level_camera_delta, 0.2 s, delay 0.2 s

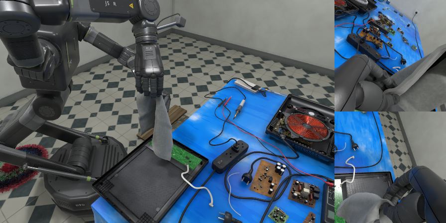R -36 359 539, -2 100 8, 19 9 -98, 1, tips 16 42 122, 21 58 125, 4 56 125, -12 52 122, -28 55 109. L -40 508 612, -17 36 -92, -99 -6 16, 0, tips 15 -36 126, 22 -52 126, 4 -50 127, -12 -47 122, -28 -49 110. Camera 667, 0 63 78, 100 0 0

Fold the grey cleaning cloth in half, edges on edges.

R500500500500500500499t500510496i499491497m500497499r500500500l500500500 L500500500t502477492i499512495m500504497r500500500l500500500
